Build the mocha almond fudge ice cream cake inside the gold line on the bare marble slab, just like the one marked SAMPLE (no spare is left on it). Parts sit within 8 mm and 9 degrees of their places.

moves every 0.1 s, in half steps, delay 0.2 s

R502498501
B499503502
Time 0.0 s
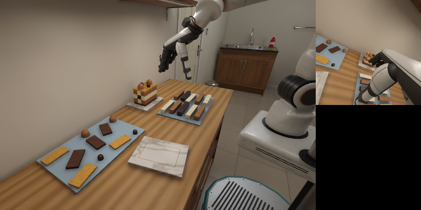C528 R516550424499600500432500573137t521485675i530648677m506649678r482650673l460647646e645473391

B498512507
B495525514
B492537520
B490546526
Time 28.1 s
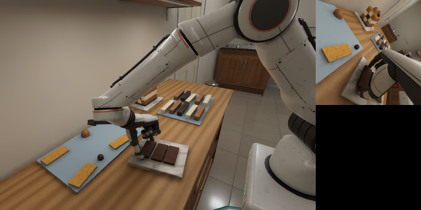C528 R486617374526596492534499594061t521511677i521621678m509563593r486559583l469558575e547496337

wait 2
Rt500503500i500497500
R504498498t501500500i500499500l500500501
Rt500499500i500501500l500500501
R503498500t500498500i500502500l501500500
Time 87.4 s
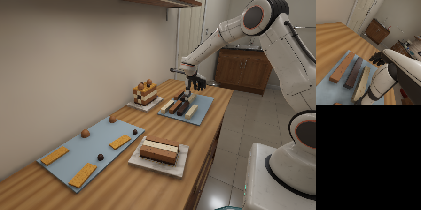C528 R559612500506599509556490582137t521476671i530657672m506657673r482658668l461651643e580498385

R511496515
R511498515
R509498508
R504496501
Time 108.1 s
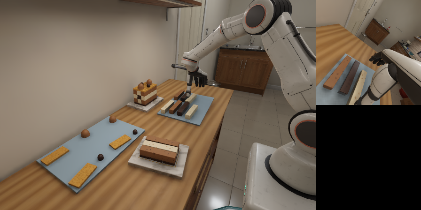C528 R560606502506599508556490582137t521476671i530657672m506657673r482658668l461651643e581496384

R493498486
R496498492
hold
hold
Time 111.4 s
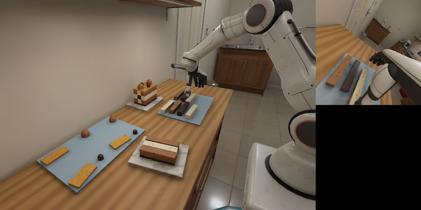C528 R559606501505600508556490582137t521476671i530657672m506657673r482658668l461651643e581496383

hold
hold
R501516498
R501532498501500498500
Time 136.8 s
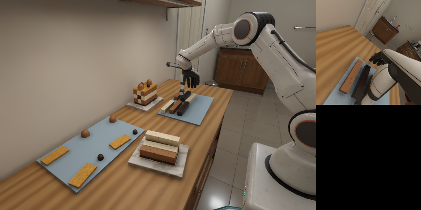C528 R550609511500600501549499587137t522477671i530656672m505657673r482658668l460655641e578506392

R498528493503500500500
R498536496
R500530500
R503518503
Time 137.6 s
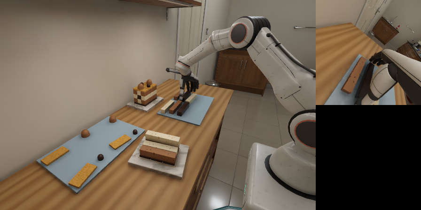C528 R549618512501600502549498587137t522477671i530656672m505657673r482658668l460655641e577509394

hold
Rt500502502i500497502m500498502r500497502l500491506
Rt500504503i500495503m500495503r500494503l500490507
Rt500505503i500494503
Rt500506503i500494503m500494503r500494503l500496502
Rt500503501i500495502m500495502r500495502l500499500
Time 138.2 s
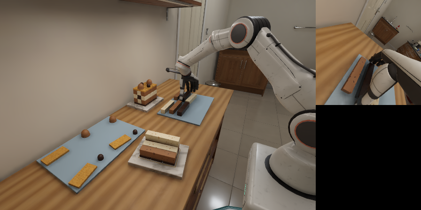C528 R549618512501600502549498587137t521479673i530652675m505653676r482653671l460645647e577509394

Rt500500499i500495502m500495502r500496501l500501500
Ri501500500m500495501r500495500
Ri500501499m500494500r500495500
Rt500499500r500495500
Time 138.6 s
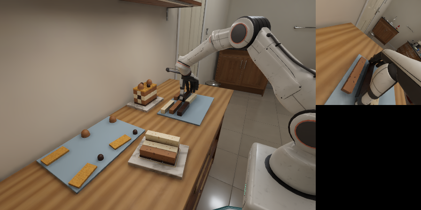C528 R549617512501600502549498587137t521480673i530649677m506648678r482647673l460646647e577509394

Rt500502501i500499501m500501500r500499500l500497501
Rt500508502i500497501m500501500
Rt500510503i500496502
Ri500496501m500498500r500499500l500500501
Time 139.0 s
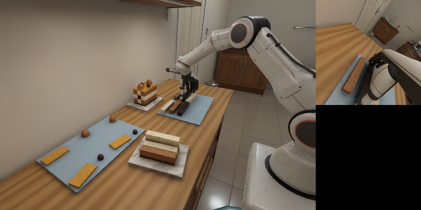C528 R549618512501600502549498587137t522481673i530649676m505647678r482644673l460643648e577509394

Rt500505502i500495502m500496501
hold
hold
R500492497
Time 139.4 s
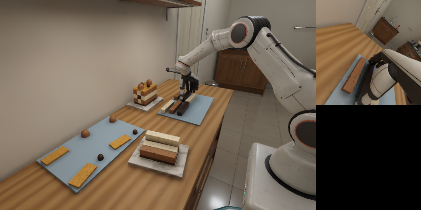C528 R549617512501600502549498587137t521482674i530650677m505647678r482643672l460643648e577509394

R501482496
R499466494
R499452489500504500500
R490450471500508500500
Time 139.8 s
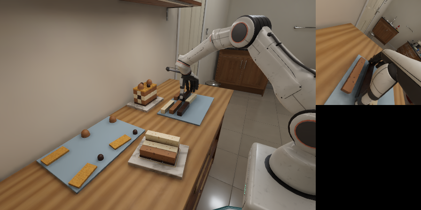C528 R549614511501600502549498587137t522481674i530649677m505646678r482643673l460642648e577507393

R482454449500514500500
R474464424500520500500
R470474408500524500500
R468482398498528499500
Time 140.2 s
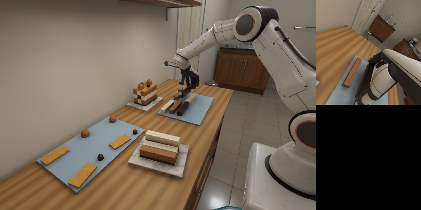C528 R546605501500600503558498581137t522481674i530649677m505646678r482643673l460643648e576500386

R468484398497528497500
R467484395497528497500
R466486394498528499500
R466486394497528500500
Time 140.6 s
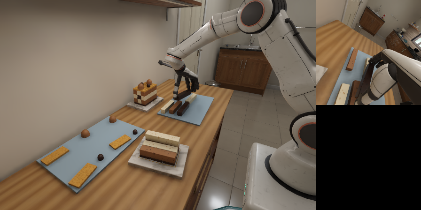C528 R538601479501600503574497567137t522481674i530649677m505646678r482643673l460642648e572494376

R466486394496528499500
R466486397496530499500
R466488397497530500500
R466488397497528500500
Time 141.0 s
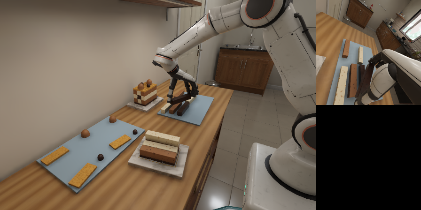C528 R530598456502600503587497549137t522481674i530649677m505646678r482643673l460642648e569491368

R467486395496528499500
R466486397496528499500
R464486395497528500500
R464486395496528502500
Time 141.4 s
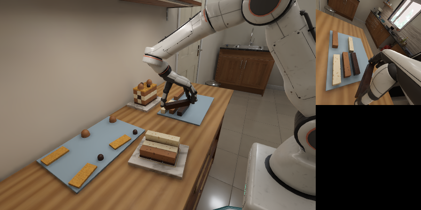C528 R522596434502600502596497529137t522481674i530649677m505646678r482643673l460642648e566490361

R468486398496528502500
R466486397497530500500
R466488397497530500500
R466490394497528500500
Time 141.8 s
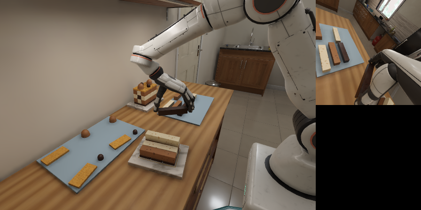C528 R514593412502600502600498507137t522481674i530649677m505646678r482643673l460642648e563489355

R467492395497528500500
R468498398497528500500
R468508401497528503500
R470516408497526503500
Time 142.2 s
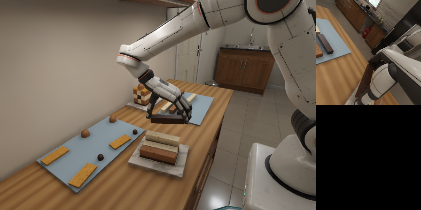C528 R506592389502600501599498485137t522481674i530649677m505646678r482643673l460642648e559489350

R475520417497524500500
R482516441497516500500
R491510464496510502500
R497504485
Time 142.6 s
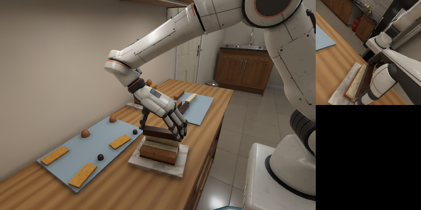C528 R500596371502600501595498469137t522481674i530649677m505646678r482643673l460642648e556491346

hold
R503498500499500502500
R503498500
hold
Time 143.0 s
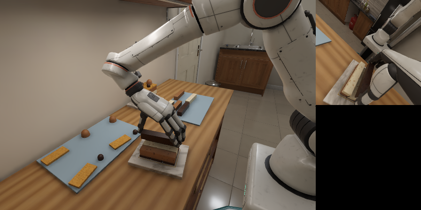C528 R499596369502600500594498467137t522481674i530649677m505646678r482643673l460642648e556491346

hold
Rt499506501i499496501m501498500
R504498501
R505498504
R503498503
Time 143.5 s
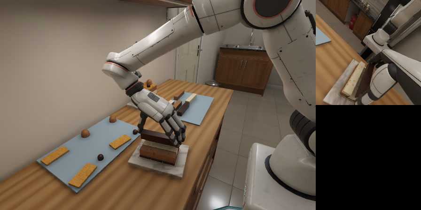C528 R499596369501600500594499467137t521482674i530649677m506646678r482643673l460642648e556491346

hold
hold
R504516501503500500500
R506532502505502497500
R505536504
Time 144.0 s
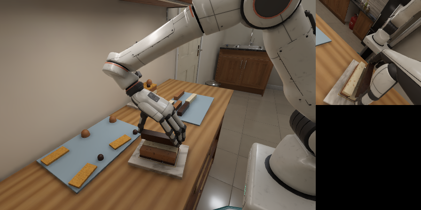C528 R499597370501600500594499467137t521482674i530649677m506646678r482643673l460642648e555492346

R505528504501500498500
R505518504
R503510503
R503504503
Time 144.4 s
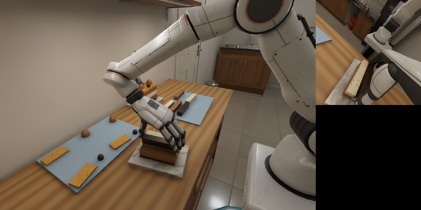C528 R500605370504600502594497466137t521482674i530649677m506647678r482643673l460642648e552494347

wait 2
Rt500502501i500498501
R502502501t501500500i500501500m500500501
Rt500499500m500501500r500501500l500501499
Ri500502499m500502500r500502500l500502499
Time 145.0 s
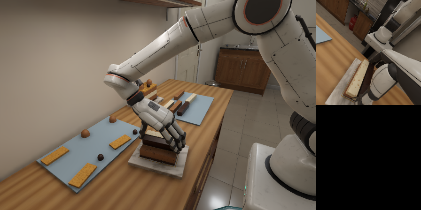C528 R500605370504600502594497466137t521481673i529648677m506646678r482643673l460642648e552494347

Rt500498500i500502499m500503499r500503500l500503498
R503496500t500498500i500503499m500503499r500504500l500504498
R503488500t500493497i500508496m500508496r500510497l500510494
R504480501t500492496i500508495m500509494r500512496l500512492
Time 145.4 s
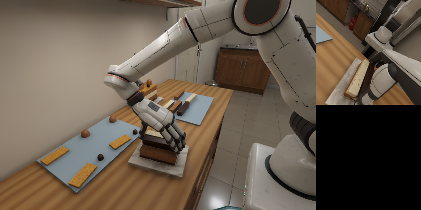C528 R500606371504600502594497466137t521479673i529651676m506649678r482645673l460645647e552494347

R503470503t500495497i500504497m500506496
R504460508500498500500t500500499i500501498m500502499l500504497
R504458527500490500500r500501499l501500500
R507462548500482500500l500498502
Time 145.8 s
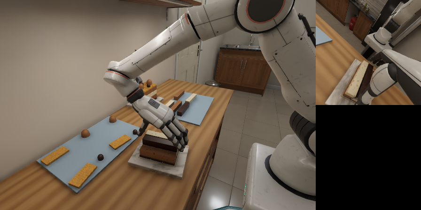C528 R500600371503600502594498466137t521471669i530658672m506658673r482657669l460657639e554492347

R511476569500474500500t501503500
R514486584500466500500
R514494592500464500500
R515502595502462501500
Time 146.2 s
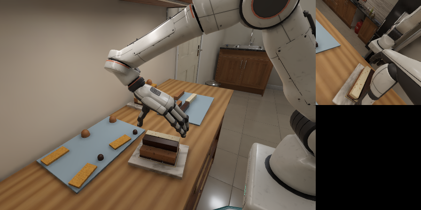C528 R502594383502600502598498482137t521475670i529657672m506657673r482658668l460654641e556491349

R513510594503462500500
R514514592501462498500
R513518594500464500500
R515520595502464501500
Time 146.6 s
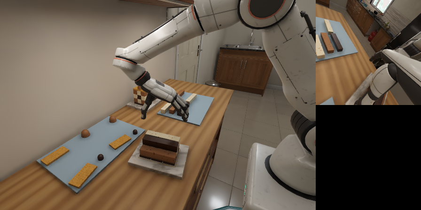C528 R504595403502600502599498511137t522477671i529657672m506657673r482658668l460654641e558492353

R515522595502462501500
R513520594502462501500
R513520594502462501500
R513520594503462500500
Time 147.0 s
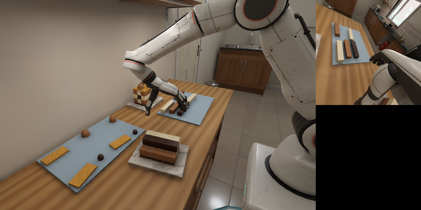C528 R507599424501600501592499538137t522477671i529657672m506657673r482658668l460654641e559493359

R513520594503462500500
R513520594502462501500
R513522594502462501500
R513522594502462501500
